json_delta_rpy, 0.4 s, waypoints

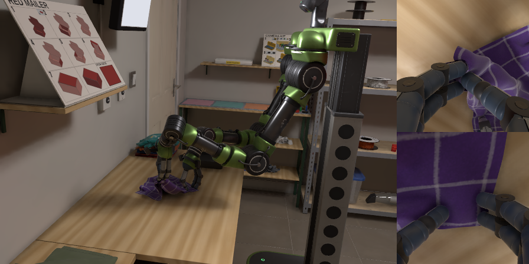R 511 202 18, 0 0 -100, -57 -82 0, 28, tips 0 -23 145, 12 22 147, -12 22 147. L 602 358 118, 9 0 -100, 60 -80 5, 0, tips 0 7 146, 12 -5 147, -12 -5 147. Base. Camera 238 1663 678, 16 -95 -27, -98 -18 4

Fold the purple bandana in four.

{"right": {"position": {"x": -1.0, "y": -0.8, "z": -4.5}, "grip": 0.16, "thumb": {"thumb_x": 0.0, "thumb_y": 5.1, "thumb_z": 0.0}, "index": {"index_x": 0.0, "index_y": -4.0, "index_z": -0.5}, "middle": {"middle_x": 0.0, "middle_y": -4.0, "middle_z": -0.6}}, "left": {"position": {"x": 0.4, "y": 0.2, "z": -0.4}, "thumb": {"thumb_x": 0.0, "thumb_y": -24.0, "thumb_z": -13.6}, "index": {"index_x": 0.0, "index_y": 19.7, "index_z": -9.9}, "middle": {"middle_x": 0.0, "middle_y": 17.7, "middle_z": -9.1}}, "base": {"forward": 0.0, "left": 0.1, "turn_left": 0.0}}
